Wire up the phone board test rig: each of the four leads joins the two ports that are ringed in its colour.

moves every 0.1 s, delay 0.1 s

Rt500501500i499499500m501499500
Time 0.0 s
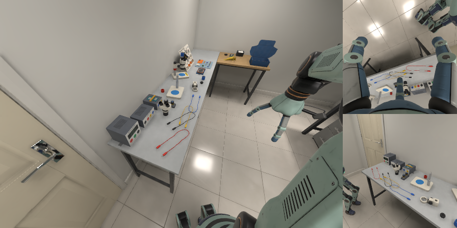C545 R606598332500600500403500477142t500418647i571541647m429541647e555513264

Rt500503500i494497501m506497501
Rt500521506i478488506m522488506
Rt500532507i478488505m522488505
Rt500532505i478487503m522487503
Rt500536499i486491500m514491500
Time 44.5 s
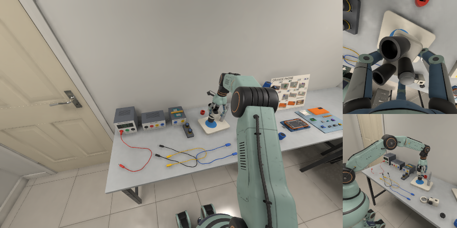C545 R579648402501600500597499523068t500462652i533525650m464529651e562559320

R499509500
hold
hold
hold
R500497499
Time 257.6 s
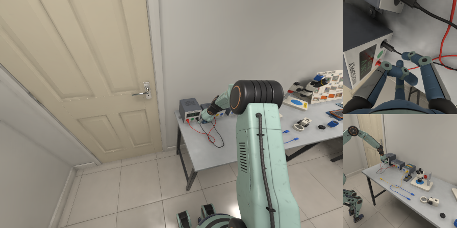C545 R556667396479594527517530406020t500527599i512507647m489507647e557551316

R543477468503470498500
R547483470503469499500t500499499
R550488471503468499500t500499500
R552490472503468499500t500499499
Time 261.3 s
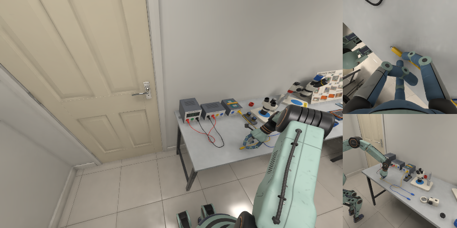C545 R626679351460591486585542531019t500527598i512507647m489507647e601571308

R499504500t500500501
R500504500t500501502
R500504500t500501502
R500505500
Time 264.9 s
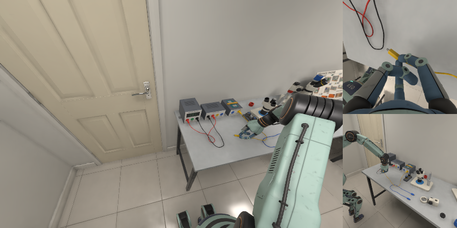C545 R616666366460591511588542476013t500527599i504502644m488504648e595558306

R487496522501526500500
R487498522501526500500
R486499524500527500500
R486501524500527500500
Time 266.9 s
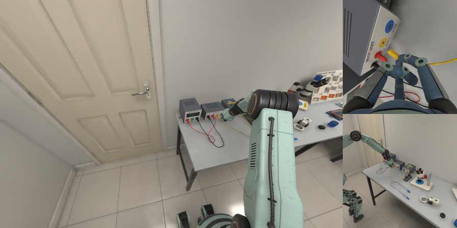C545 R599671407491591541520542411013t500527599i504502644m488504648e576561317

R503502508
R500501506
R499500503
hold
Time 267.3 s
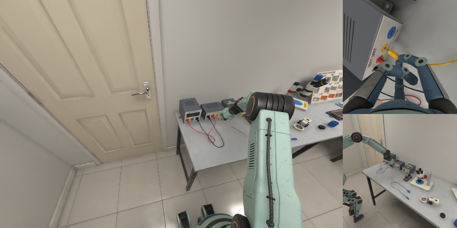C545 R600672410491591541520542411013t500527599i504502644m488504648e576564319

hold
R499500501
R499500502
R499501503
R499500504
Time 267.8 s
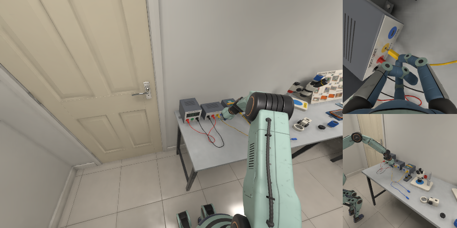C545 R599672410491591541520542411013t500527599i504502644m488504648e576565319

R499500504
R499500504
hold
hold
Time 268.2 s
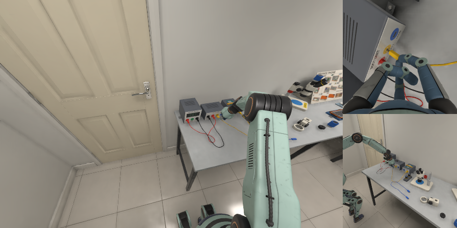C545 R599672412491591541520542411014t500527599i503503644m488505648e576566320

Ri500498500
Ri501497499
Ri500496499
Rt500501501i497496497
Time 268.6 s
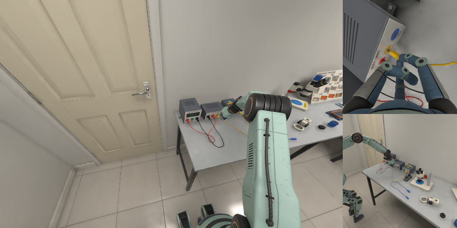C545 R599672412491591541520542411014t500527599i506502645m490506647e576566320

Ri494497497
Rt500500498i492500496
hold
hold
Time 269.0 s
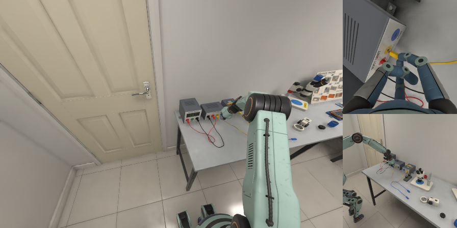C545 R599672412491591541520542411013t500528599i506500645m491505647e576566320

Ri501502501
hold
Rt500500501i506505503m497502500
Rt500500502i506505503
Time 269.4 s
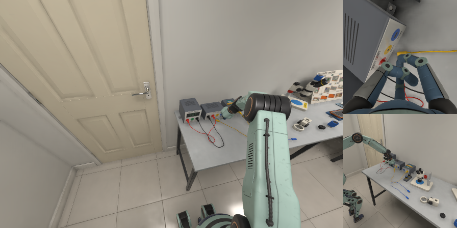C545 R599672412491591541520542411011t500527597i504501643m491505647e576566320

Ri506504502
Rt500500502i505503502
Ri503502501
Rt500500498
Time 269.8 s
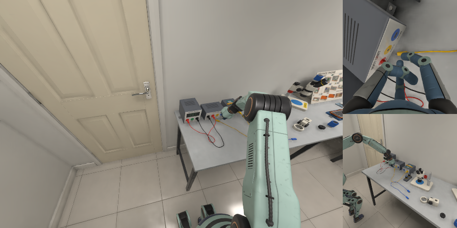C545 R599672412491591541520542411019t500527600i510506646m488507647e576566320

Rt500499498
hold
Rt500500499
hold
Rt500500501
Rt500500501
Rt500501502
R501500498500498500500t500501502
R502500492500493500500t500501502
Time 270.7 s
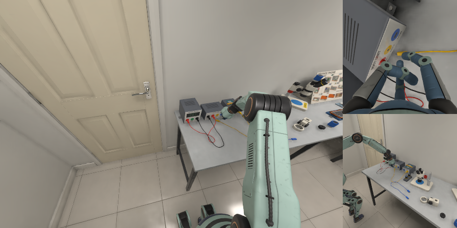C545 R599672412491591541520542412020t500527599i512507647m488507647e576566320

R504501489500487499500
R505502490499481499500t500499499
R505504495498477499500t500499499
R505506500497476499500t500499499
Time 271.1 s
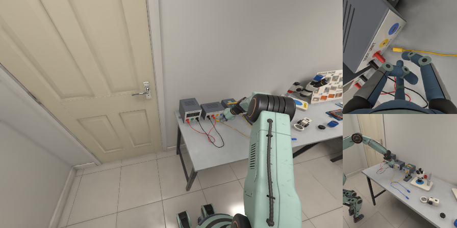C545 R600673408483591537540541418020t500528600i512507647m488507647e579566319

R504506503497476499500t500500498
R504506504497476498500t500500499
R504506503498478498500
R504505502498482498500t500500501
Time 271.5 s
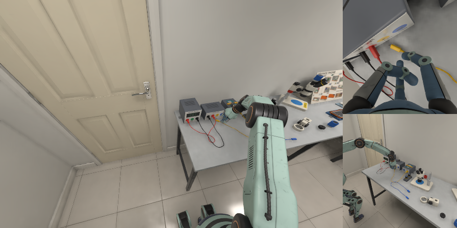C545 R602675409475593527564537433020t500527598i512507647m488507647e583578321

R503503502499488499500
Rt500501502
R500500500500499500500t500501501
Rt500500498
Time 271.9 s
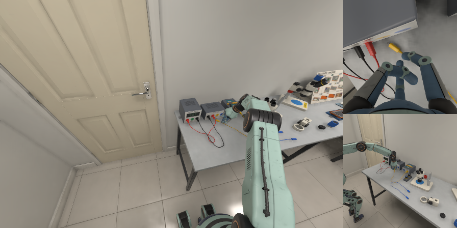C545 R603677409472594520577534446020t500528600i512507647m488507647e585587323

Rt500499499
R499501501t500499499
R498502502t500499499
R497503503
R497503503t500501500
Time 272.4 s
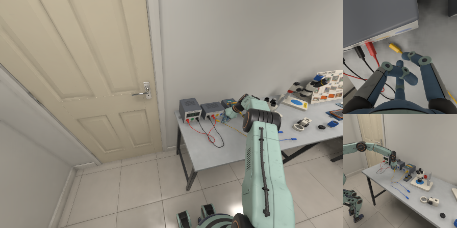C545 R602677409472594520577534446020t500527599i512507647m488507647e585587323

R497504503t500501501
R497504503t500501502
R496503503t500500502
R496503503
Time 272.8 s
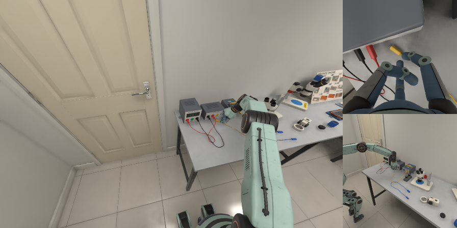C545 R601678410472594520577534446020t500528599i512507647m488507647e584589324

R497503502t500499499
R499504501
R500504501t500499498
R500505501
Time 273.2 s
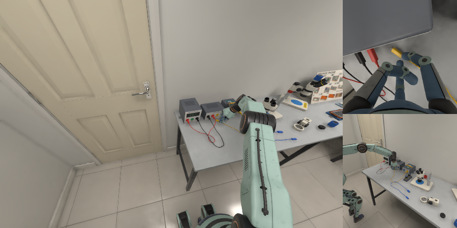C545 R600680412472594520577534446020t500527599i512507647m488507647e584591324

R500505500
R500504500
R500504500t500501501
R500504500t500501502
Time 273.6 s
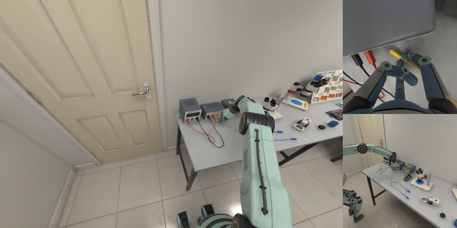C545 R600681412472594520577534446020t500527598i512507647m488507647e584593324

R500503500t500501502
R500500500
Rt500500498
Rt500499499
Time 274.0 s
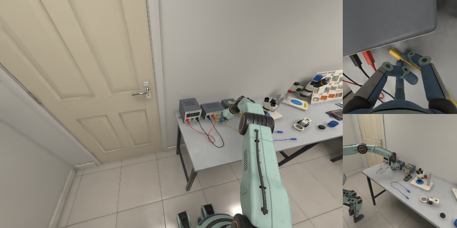C545 R600682412472594520577534446020t500528600i511506647m488507647e584593324

Rt500499499
Rt500500499
hold
Rt500501500i494497498m504498500
Rt500500501m506497498
Rt500500502i494497498
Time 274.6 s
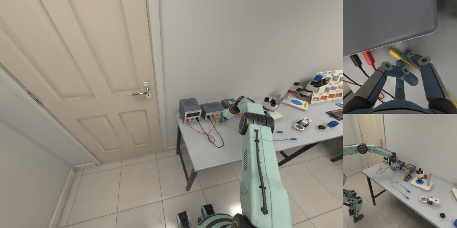C545 R600682412472594520577534446019t500527598i511506646m489506647e584593324

Rt500500502i494497498
Ri494497498
Rt500500498i493497497
Rt500499498i492498496
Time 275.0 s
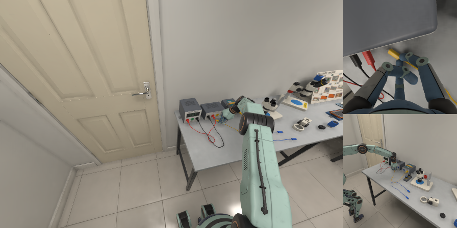C545 R600682412472594520577534446014t500528600i507503646m490504646e584593324

Ri491498495
Ri490498495
hold
Ri499500500
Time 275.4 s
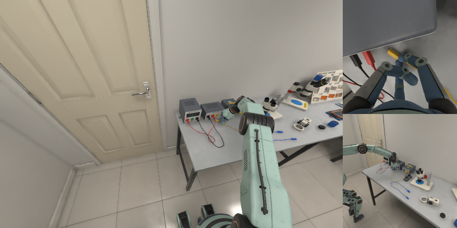C545 R600682412472594520577534446012t500527598i504502644m489504647e584593324

Rt500501501
hold
R500496500t500501501i498501498
R500486498500502500500i497501498
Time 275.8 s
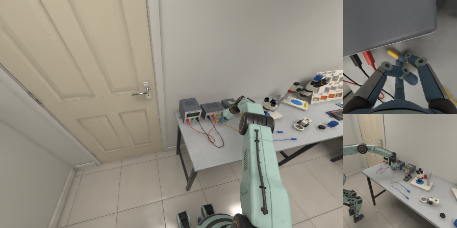C545 R600682412472594520577534446013t500527599i505502645m491504646e584593324

R500477496500507500500t500499498i496501497
R500473492500516500500
R500474488500523500500
R501477483500524500500
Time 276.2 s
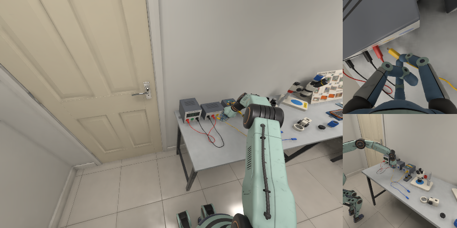C545 R600672409476594525566534434013t500527597i505504644m491504646e582580322

R501481479499525500500
R501487476499525500500
R500497480499524500500
R497512493499521500500
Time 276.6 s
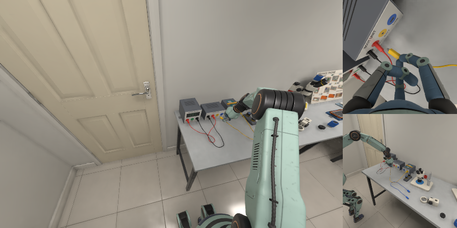C545 R601666402485594531541535416013t500527597i505504644m491504646e578560316

R494519508499515500500
R494513520
R495505521
R497502512
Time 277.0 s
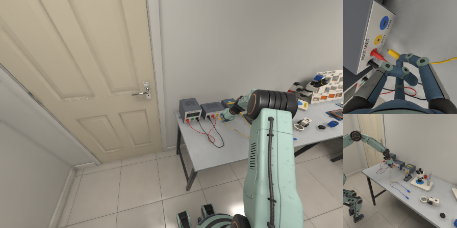C545 R599671404492594533521534408013t500526597i505504644m491504646e575561317

hold
R500500500501500500500
hold
hold
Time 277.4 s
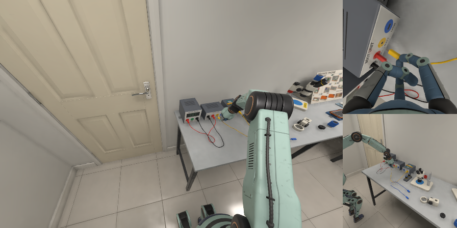C545 R598671407492594533522534409013t500527597i505504644m491504646e575564319

hold
R500502503506507502500
R500504506510513503500
R501503505507510502500
R500501505
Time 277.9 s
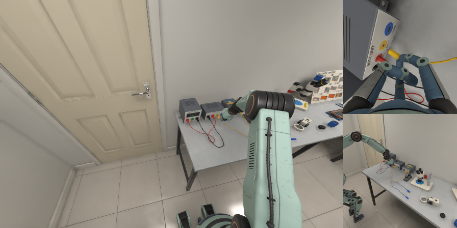C545 R598672408493592539515540409013t500527597i505504644m491504646e575562318

R499500503501500500500
hold
hold
hold
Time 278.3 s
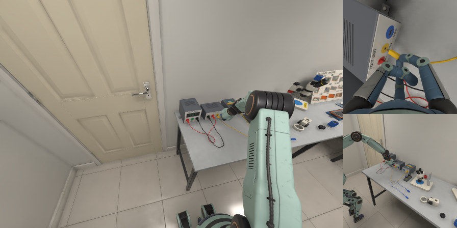C545 R598672410494590544509544411013t500527597i505504644m491504646e575562318

hold
R501499501
R501499502
R500499503
R499500503
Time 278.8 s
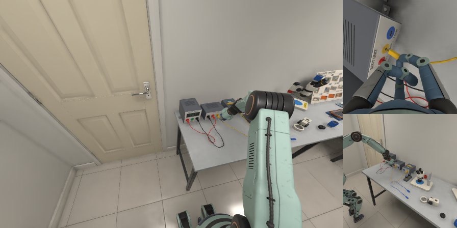C545 R599672410494590544509544411013t500527597i505504644m491504646e575563318

R499500504
R499500504
hold
hold
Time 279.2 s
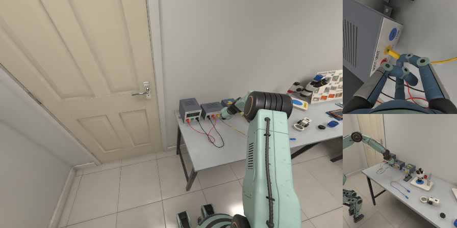C545 R598672412494590544509544411013t500526597i506505644m491505646e575564319

hold
hold
R499500503
R499500504
R499500505t500501501i498496499
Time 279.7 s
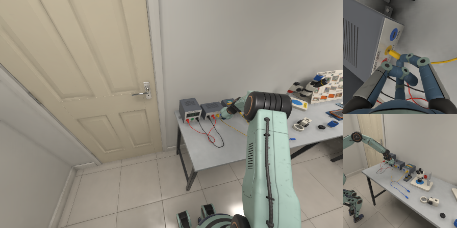C545 R598672412494590544509544411014t500527597i506505645m492505646e575564319

R499500505t500501502i498495500
Ri498494500
R499500503t500501503i498494499
Rt500500501i495493497
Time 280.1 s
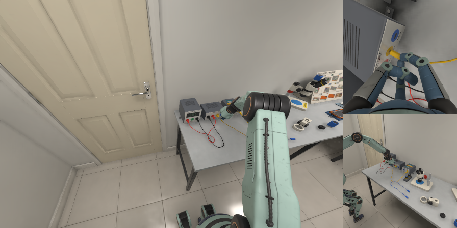C545 R598672413494590543509544411015t500528599i507504647m493507646e574565320

Rt500499498i493492495
Rt500499498i491491493
R498501502t500500499i490491492
R497502502i488491492
